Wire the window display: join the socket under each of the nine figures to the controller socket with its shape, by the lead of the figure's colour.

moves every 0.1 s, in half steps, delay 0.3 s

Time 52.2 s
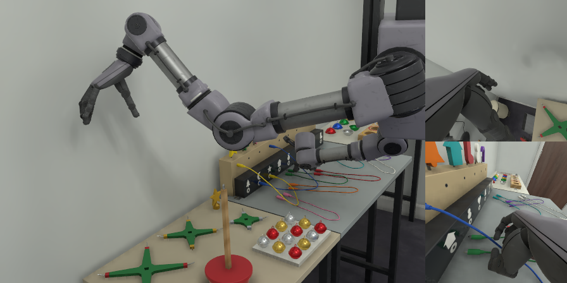C519 R576691686469589532573501569007t516531608i522561609m505543574r489540566l473538560e638634606 L430576523502599490598499518096t515512623i526395624m505394625r484394622l460398603e506579496

R468560522
R473556507
R481532501
R488516498
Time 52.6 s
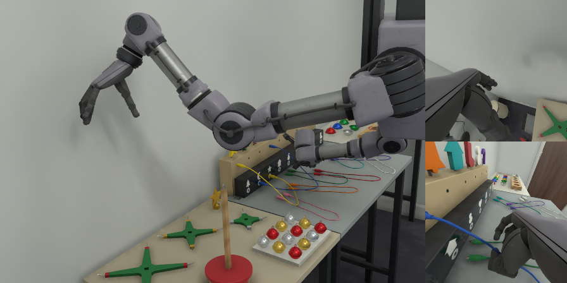C519 R575692689468589532573501569007t516531608i522561609m505543574r489540566l473538560e636633607 L430576523502599490598500518096t515512623i526395624m505394625r484394622l460398603e506579496

R492510497
R496510495
R496508495
hold
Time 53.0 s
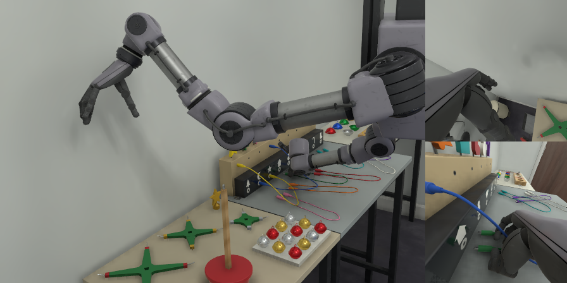C519 R571700690468589532573502569007t515531608i522561609m505543574r489540566l473538560e627635606 L430576523502599490598500518096t515512623i526395624m505394625r484394622l460398603e506579496

R499504498498500501500
hold
R500502500
hold
